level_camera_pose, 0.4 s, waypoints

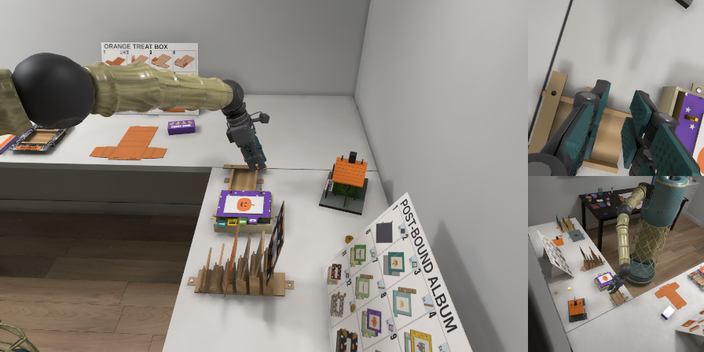R -29 649 880, 32 94 -5, -4 -4 -100, 24. Base. Camera 1603, -1 63 78, 100 1 0
R493662470532594495496496400024 B500500500

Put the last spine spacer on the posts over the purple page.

R485669487548587497494500400024
